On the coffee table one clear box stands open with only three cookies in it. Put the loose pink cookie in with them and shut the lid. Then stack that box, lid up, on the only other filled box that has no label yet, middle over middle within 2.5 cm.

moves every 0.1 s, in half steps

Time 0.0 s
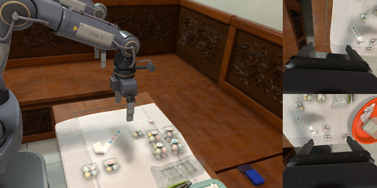C529 R492627441500600500536500407110e429536406 L459627547500600500537500407110e386541536

R498498499 L498498499500500500494
L509506496501500498500
L525520491503500495483
L547538484504502488500
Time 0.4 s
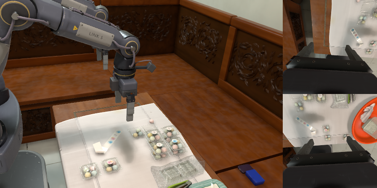C529 R492627441500600500536500407110e429536406 L462631546503600501536500407099e388542536

L564550477506502483476
L576558472507502481500
L581564470506502480488
L581564470507502479500
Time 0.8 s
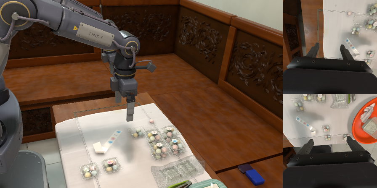C529 R492627441500600500536500407110e429536406 L477642540514599505535500406070e398549533

L581562470508502480488
L581562470508502480500
L581564470507502479489
L580562472507502479500
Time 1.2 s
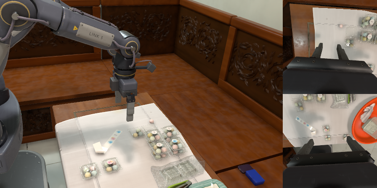C529 R492627441500600500537500407110e429536406 L497658533530595510533500406047e411559527

L583562471507502479489
L580562472508502480500
L580566472508502480496
L568570477505502482500
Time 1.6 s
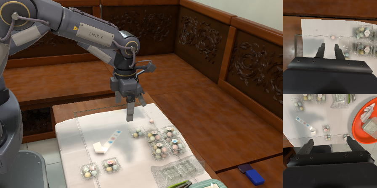C529 R492627441500600500537500407110e429536406 L514672527543589515532500405032e422574519

L555576486505502487500
L535568493
L518554500502500496500
L507530504
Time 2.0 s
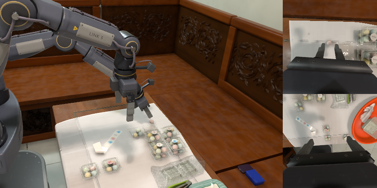C529 R492627441500600500537500407110e429536406 L521685526547587516532500405032e428590515

L501512503
hold
hold
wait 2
L497496501
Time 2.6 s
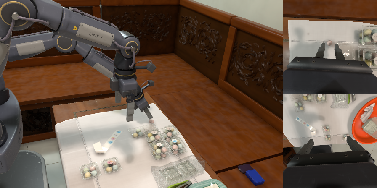C529 R492627441500600500536500407110e429536406 L521686526547587516532500405032e428591515

hold
hold
hold
L503522504
L508542506
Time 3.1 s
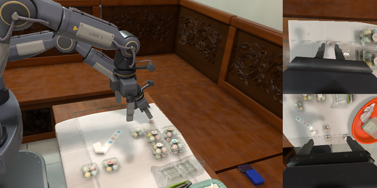C529 R492627441500600500537500407110e429536406 L521687526547587516532500405032e428593515

L512548508
L513532505
L507516504
hold
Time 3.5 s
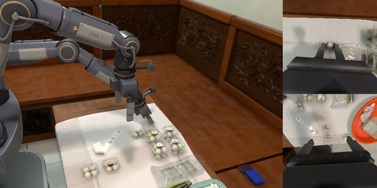C529 R492627441500600500537500407110e429536406 L524696528547587516532500405032e429603516

L500498500
L498498499498500499497
hold
hold
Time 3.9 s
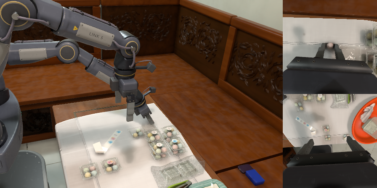C529 R492627441500600500537500407110e429536406 L524696528547587515532500405032e429603516

hold
L500498500500500500496
hold
L497498501500500500497
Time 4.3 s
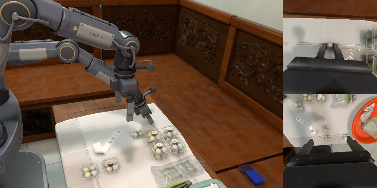C529 R492627441500600500537500407110e429536406 L524695528547587515532500405028e429603516

L497498501
L498498499501500498497
L498498499
L498498499500500500497
